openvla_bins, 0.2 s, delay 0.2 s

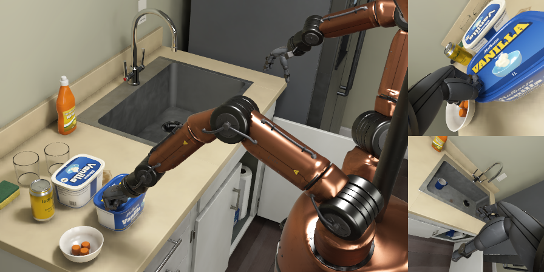R 237 -203 1786, -7 83 55, -63 -47 62, 81, tips 13 -10 103, 18 89 104, 3 90 105, -11 90 102. L -252 216 1568, -8 83 55, 95 23 -20, 0, tips 28 -57 82, 17 -35 53, 5 -34 54, -8 -31 50. Camera 1138, 7 -83 -55

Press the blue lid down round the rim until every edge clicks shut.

128 128 128 128 128 128 255 128 128 128 128 128 128 128 128 128 128 128 128 128 118 122 128 128 128 0 128 128 128 128 128 128 128 128 128 128 128 128
